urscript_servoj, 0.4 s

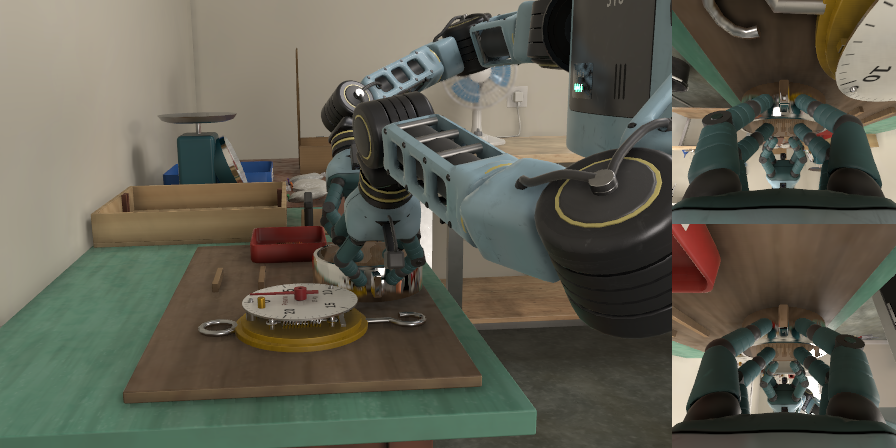R joints 95 83 -116 121 -64 53 21, 368 -208 60, -1 61 -79, -100 -2 0, 23, tips 19 -20 131, 19 19 131, -19 19 131, -19 -18 131. L joints 47 32 -68 118 -114 66 75, 366 -62 60, 1 -62 -79, 100 2 0, 22, tips 19 19 131, 19 -19 131, -19 -20 131, -19 19 131. Torso joints 653. Base. Camera 472 781 290, -7 -98 -21, -100 7 -2
servoj([1.6578, 1.4455, -2.0184, 2.1148, -1.1083, 0.9166, 0.3603]) # right
rq_move(203) # right
set_thumb([0.019, -0.020, 0.131]) # right
set_index([0.019, 0.019, 0.131]) # right
set_middle([-0.019, 0.019, 0.131]) # right
set_ring([-0.019, -0.018, 0.131]) # right
servoj([0.8279, 0.5573, -1.1827, 2.0529, -1.9868, 1.1444, 1.3052]) # left
rq_move(204) # left
set_thumb([0.019, 0.019, 0.131]) # left
set_index([0.019, -0.019, 0.131]) # left
set_middle([-0.019, -0.020, 0.131]) # left
set_ring([-0.019, 0.019, 0.131]) # left
set_torso([0.653])
set_base([0.000, 0.000, 0.0000])

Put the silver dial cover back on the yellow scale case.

servoj([1.6581, 1.4444, -2.0182, 2.1141, -1.1069, 0.9175, 0.3608]) # right
rq_move(242) # right
set_thumb([0.019, -0.010, 0.131]) # right
set_index([0.019, 0.010, 0.131]) # right
set_middle([-0.019, 0.010, 0.131]) # right
set_ring([-0.019, -0.010, 0.132]) # right
servoj([0.8285, 0.5584, -1.1817, 2.0546, -1.9862, 1.1452, 1.3059]) # left
rq_move(241) # left
set_thumb([0.019, 0.010, 0.131]) # left
set_index([0.019, -0.011, 0.131]) # left
set_middle([-0.019, -0.011, 0.131]) # left
set_ring([-0.019, 0.011, 0.131]) # left
set_base([0.000, 0.000, -0.0001])
